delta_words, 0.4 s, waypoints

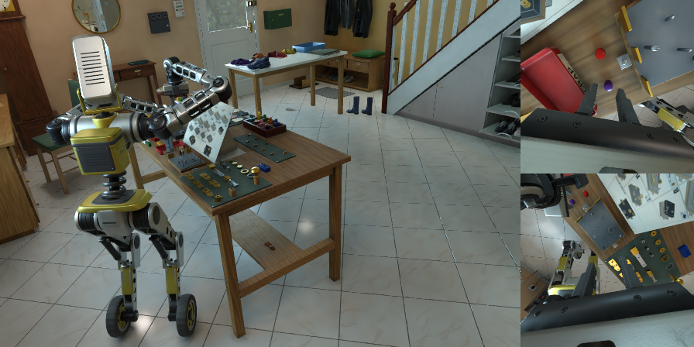R -428 508 1758, 0 100 -1, 99 0 14, 42. L -554 763 1900, 0 100 0, -12 0 -99, 34. Base. Camera 1609, -4 45 89, 100 8 0

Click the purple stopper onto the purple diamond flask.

R right 0 L left 1 down 30 near 1 B500500500
